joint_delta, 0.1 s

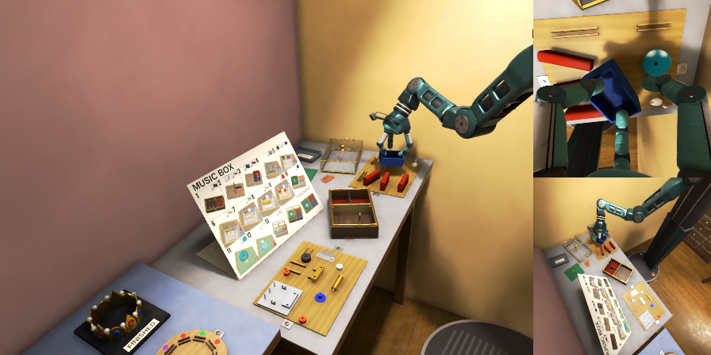R joints 31 31 74 41 -99 89, 538 -190 99, 12 -6 -99, -42 -91 0, 54, tips 0 -34 152, 33 19 152, -29 17 152. Torso joints 763. Base. Camera -16 1024 734, 63 -61 -48, -73 -67 -10

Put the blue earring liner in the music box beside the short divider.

R490461579500441366546t500473501i499500500m464521500
